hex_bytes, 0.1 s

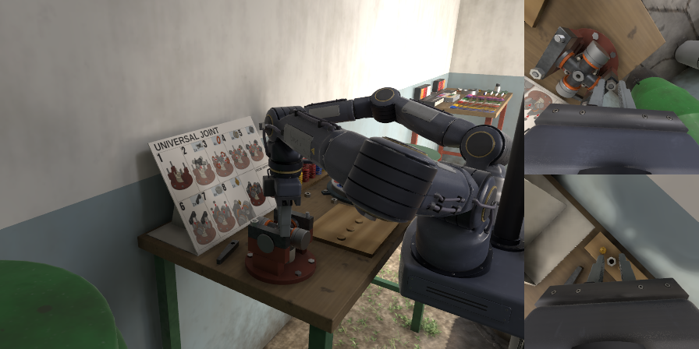R 2 480 1377, -51 85 -13, -25 0 97, 26. L 49 393 771, 0 100 0, 10 0 -100, 24. Base. Camera 1375, 0 34 94, 100 -1 0

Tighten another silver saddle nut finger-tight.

800800800800800800C278008008007FC80153BC79800800800
